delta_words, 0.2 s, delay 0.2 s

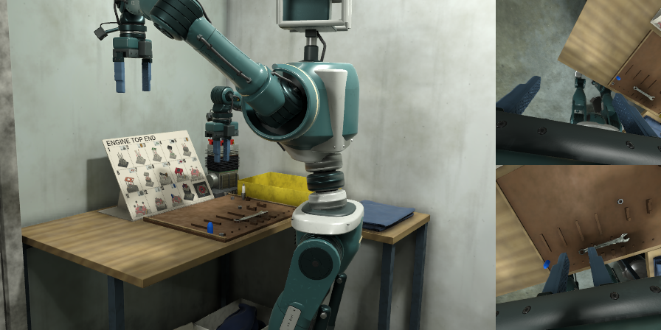R -83 292 1741, 0 100 0, 70 1 71, 30. L -288 47 1349, 0 100 0, 34 0 94, 110. Base. Camera 1330, 0 18 98, 100 -2 0

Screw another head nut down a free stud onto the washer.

R right 4 down 23 near 57 ccw 29 L right 0 B500500500
